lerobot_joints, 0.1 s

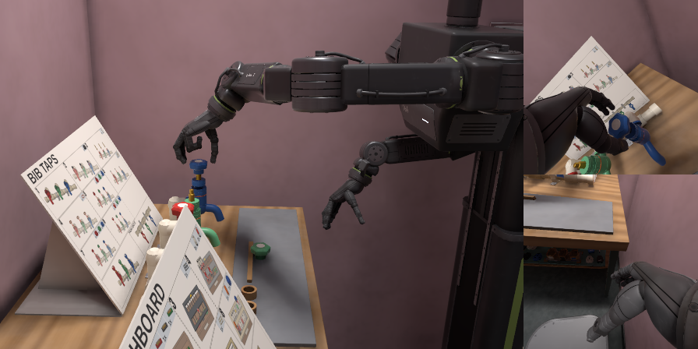R joints -54 2 10 136 24 -55 30, 207 -198 -25, -3 54 -84, 84 -44 -31, 81, tips 13 -10 103, 18 89 104, 3 90 105, -11 90 102, -24 88 86. L joints 89 4 -99 78 55 -70 77, 585 -89 192, 0 0 -100, -99 11 0, 52, tips 12 -6 105, 20 -72 106, 5 -71 106, -8 -34 50, -18 -33 45. Torso joints 760. Camera 573 1100 570, -11 -94 -33, -99 10 3
{"right_j1.pos": -53.9, "right_j2.pos": 2.3, "right_j3.pos": 9.8, "right_j4.pos": 135.6, "right_j5.pos": 24.1, "right_j6.pos": -54.6, "right_j7.pos": 30.3, "right_grip.pos": 100, "right_thumb_x.pos": 12.6, "right_thumb_y.pos": -10.4, "right_thumb_z.pos": 103.3, "right_index_x.pos": 17.7, "right_index_y.pos": 89.0, "right_index_z.pos": 104.3, "right_middle_x.pos": 3.3, "right_middle_y.pos": 89.6, "right_middle_z.pos": 105.3, "right_ring_x.pos": -10.5, "right_ring_y.pos": 89.9, "right_ring_z.pos": 102.2, "right_little_x.pos": -23.7, "right_little_y.pos": 87.8, "right_little_z.pos": 85.8, "left_j1.pos": 89.5, "left_j2.pos": 4.0, "left_j3.pos": -98.7, "left_j4.pos": 77.5, "left_j5.pos": 54.8, "left_j6.pos": -69.5, "left_j7.pos": 76.9, "left_grip.pos": 65, "left_thumb_x.pos": 12.1, "left_thumb_y.pos": -6.5, "left_thumb_z.pos": 104.6, "left_index_x.pos": 20.4, "left_index_y.pos": -71.8, "left_index_z.pos": 105.9, "left_middle_x.pos": 4.8, "left_middle_y.pos": -70.8, "left_middle_z.pos": 105.6, "left_ring_x.pos": -8.0, "left_ring_y.pos": -33.9, "left_ring_z.pos": 50.5, "left_little_x.pos": -18.4, "left_little_y.pos": -33.3, "left_little_z.pos": 45.3, "t1.pos": 760.2}

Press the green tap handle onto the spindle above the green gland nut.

{"right_j1.pos": -53.9, "right_j2.pos": 2.3, "right_j3.pos": 9.8, "right_j4.pos": 135.6, "right_j5.pos": 24.1, "right_j6.pos": -54.7, "right_j7.pos": 30.3, "right_grip.pos": 100, "right_thumb_x.pos": 12.5, "right_thumb_y.pos": -10.3, "right_thumb_z.pos": 103.3, "right_index_x.pos": 17.8, "right_index_y.pos": 89.0, "right_index_z.pos": 104.3, "right_middle_x.pos": 3.3, "right_middle_y.pos": 89.6, "right_middle_z.pos": 105.3, "right_ring_x.pos": -10.6, "right_ring_y.pos": 89.9, "right_ring_z.pos": 102.2, "right_little_x.pos": -23.7, "right_little_y.pos": 87.8, "right_little_z.pos": 85.8, "left_j1.pos": 90.7, "left_j2.pos": 4.3, "left_j3.pos": -97.7, "left_j4.pos": 78.1, "left_j5.pos": 56.0, "left_j6.pos": -70.7, "left_j7.pos": 76.2, "left_grip.pos": 63, "left_thumb_x.pos": 12.1, "left_thumb_y.pos": -7.6, "left_thumb_z.pos": 104.6, "left_index_x.pos": 20.4, "left_index_y.pos": -70.6, "left_index_z.pos": 105.9, "left_middle_x.pos": 4.8, "left_middle_y.pos": -71.0, "left_middle_z.pos": 105.6, "left_ring_x.pos": -8.0, "left_ring_y.pos": -34.4, "left_ring_z.pos": 52.8, "left_little_x.pos": -17.4, "left_little_y.pos": -32.3, "left_little_z.pos": 48.7, "t1.pos": 760.1}
